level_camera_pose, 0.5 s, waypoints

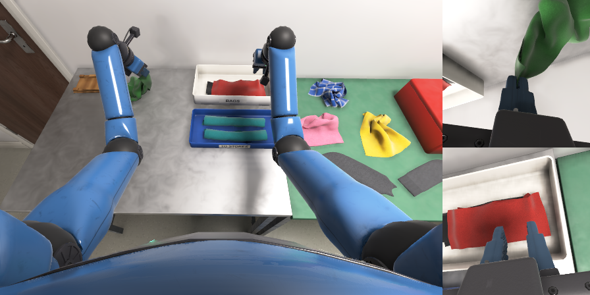R 154 528 661, -7 85 52, 100 9 0, 28. L -299 522 638, 12 86 50, -80 -21 56, 2. Base. Head 0 60. Camera 680, 0 87 50, 100 0 0
R539632415493585552600509500028 L425630409512586550420479556002 B500500500 E500500

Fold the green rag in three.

L428625403506593537427478565000
